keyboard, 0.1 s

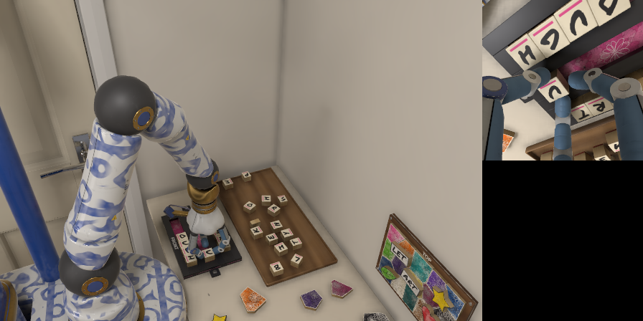R -96 901 785, -1 100 0, 64 1 77, 24, tips 0 -23 146, 14 8 144, -18 11 146. Camera 934, -1 62 79, 100 1 0

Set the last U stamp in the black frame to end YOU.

> z2 thumb 0 -2 0 index 1 1 0 middle -1 1 0
